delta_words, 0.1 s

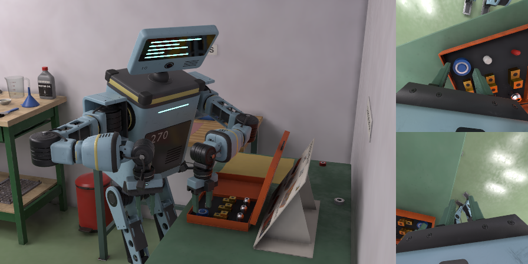R -170 733 1378, 0 100 0, -98 0 -22, 31. L 16 806 1555, -1 100 0, 74 1 68, 53. Base. Camera 1739, 0 32 95, 100 0 0

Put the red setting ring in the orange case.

R right 0 tipaway 0 open 1 L right 14 up 16 away 21 ccw 3 B500500500
